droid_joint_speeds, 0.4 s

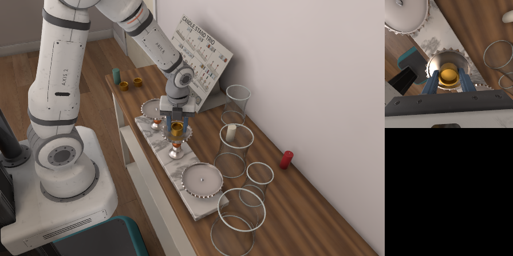R joints -7 14 133 0 33 124, 425 42 168, 0 0 -100, 89 -47 0, 42. Torso joints 480. Base. Camera 117 -595 865, 36 62 -70, 89 -45 6

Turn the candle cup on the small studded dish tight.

[0.00, 0.00, -0.01, 0.00, 0.01, 0.01, 0.44, 0.000, 0.000, 0.000, 0.000]
